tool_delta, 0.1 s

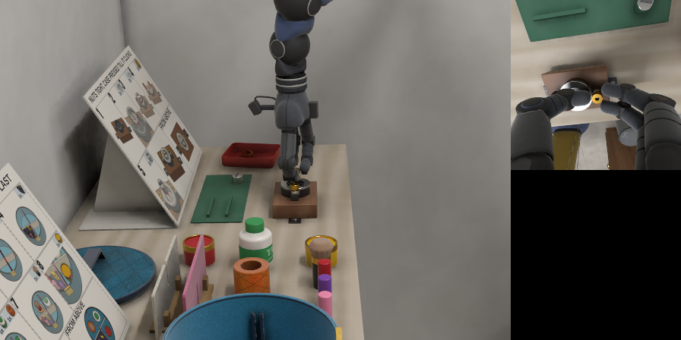R 51 606 1557, 1 100 0, 26 0 97, 15, tips 0 -19 158, 15 18 160, -15 18 160. Base. Camera 1459, -2 36 93, 100 5 0

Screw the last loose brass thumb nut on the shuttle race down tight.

R500500499500501450497t500503501i500497500m500498500 B500500500
